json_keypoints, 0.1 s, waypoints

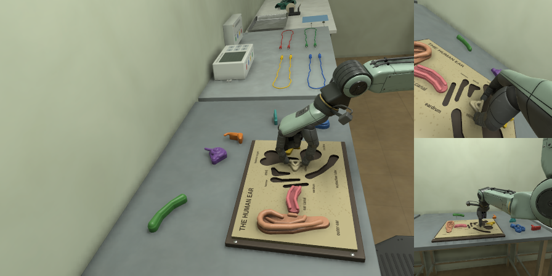R 508 87 43, 3 2 -100, 99 -14 2, 19, tips 20 30 148, 20 81 150, 8 54 75, -13 51 67. Camera 548 852 583, 22 -84 -50, -97 -17 -14
{"arm": {"points": [504.8, 84.4, 163.2, 488.8, 89.5, 42.8, 527.1, 84.1, 43.7], "thumb": [19.5, 29.7, 148.4], "index": [20.2, 80.7, 149.6], "middle": [7.9, 54.2, 75.4], "ring": [-13.4, 51.4, 67.1]}}

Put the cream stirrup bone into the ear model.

{"arm": {"points": [504.6, 84.6, 163.9, 488.1, 89.7, 43.5, 527.4, 84.2, 44.5], "thumb": [19.1, 29.3, 148.4], "index": [20.2, 81.4, 149.6], "middle": [8.0, 53.4, 76.1], "ring": [-13.3, 50.6, 67.6]}}
